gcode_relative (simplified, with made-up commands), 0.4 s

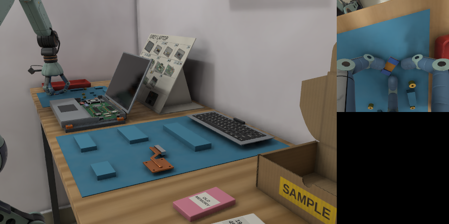R 271 402 0, 2 1 -100, 69 72 2, 33, tips 0 -24 133, 21 12 132, -21 12 133. Base. Camera 99 -1183 345, 41 87 -28, 90 -43 -2

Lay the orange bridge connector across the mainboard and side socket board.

G91 G1 X0.0 Y0.0 Z0.0 A0.0 B0.0 C0.0 S17.3
M100 (thumb) 0.0 1.2 -0.1
M100 (index) -3.4 -2.8 0.0
M100 (middle) 4.3 -2.4 0.1
